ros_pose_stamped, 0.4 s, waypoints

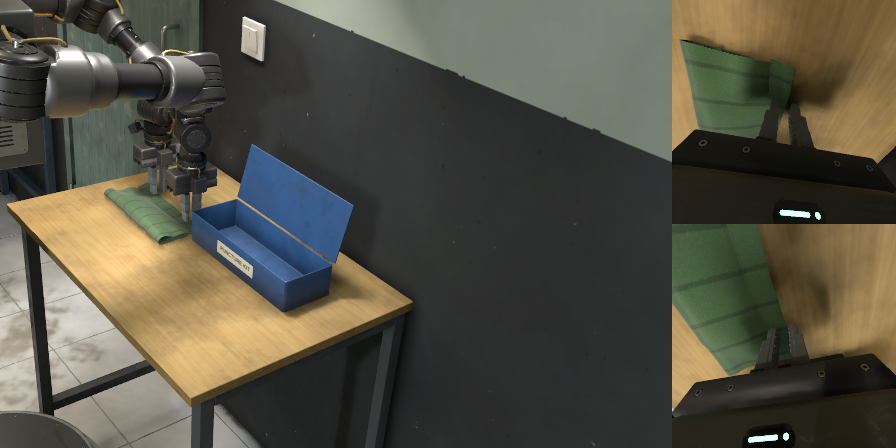R 514 33 23, 0 0 -100, 100 6 0, 15. L 505 194 22, 0 0 -100, 100 6 0, 15. Base. Camera -240 -1473 934, 55 69 -48, 81 -57 10
right_pose: {position: {x: 0.5143, y: 0.0326, z: 0.0225}, orientation: {x: -0.684, y: -0.730, z: -0.002, w: 0.001}}
right_gripper: {position: 0.0153}
left_pose: {position: {x: 0.5049, y: 0.1943, z: 0.0222}, orientation: {x: -0.684, y: -0.730, z: 0.000, w: 0.001}}
left_gripper: {position: 0.0150}
base: {forward: 0.0000, left: 0.0000, turn_left: 0.000}

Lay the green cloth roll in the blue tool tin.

right_pose: {position: {x: 0.5100, y: 0.0290, z: 0.0492}, orientation: {x: -0.684, y: -0.730, z: -0.002, w: 0.000}}
right_gripper: {position: 0.0452}
left_pose: {position: {x: 0.5009, y: 0.1969, z: 0.0488}, orientation: {x: -0.684, y: -0.730, z: 0.006, w: -0.006}}
left_gripper: {position: 0.0460}
base: {forward: -0.0002, left: 0.0000, turn_left: 0.000}
